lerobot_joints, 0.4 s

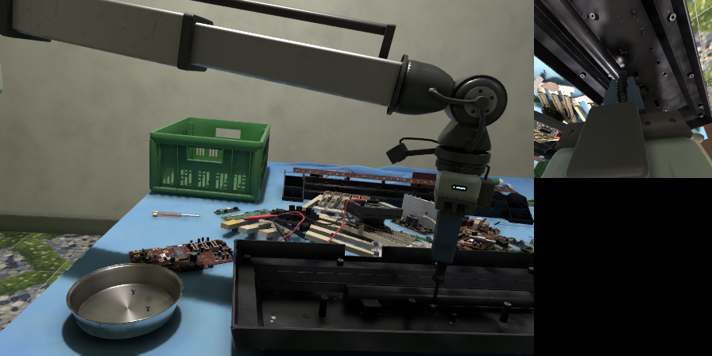R joints 18 83 291 280 0 -83 8, 1062 -334 111, 1 0 -100, -44 -90 0, 18. Camera 746 -846 342, 9 96 -26, 99 -7 8
{"j1.pos": 18.2, "j2.pos": 83.2, "j3.pos": 291.5, "j4.pos": 280.0, "j5.pos": -0.1, "j6.pos": -82.8, "j7.pos": 7.6, "grip.pos": 19}

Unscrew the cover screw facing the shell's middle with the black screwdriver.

{"j1.pos": 18.0, "j2.pos": 83.3, "j3.pos": 292.5, "j4.pos": 281.5, "j5.pos": -0.5, "j6.pos": -83.1, "j7.pos": 60.0, "grip.pos": 10}
